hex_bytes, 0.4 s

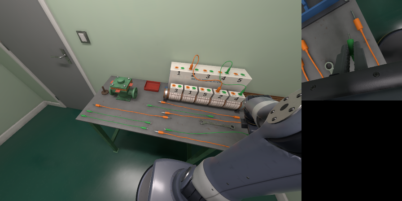R 513 495 208, 44 88 -19, -40 0 -92, 11. Base. Head 12 48. Camera 1453, 0 74 67, 100 0 0

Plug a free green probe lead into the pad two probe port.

7CE7C468470D559A56FFF800800800800800
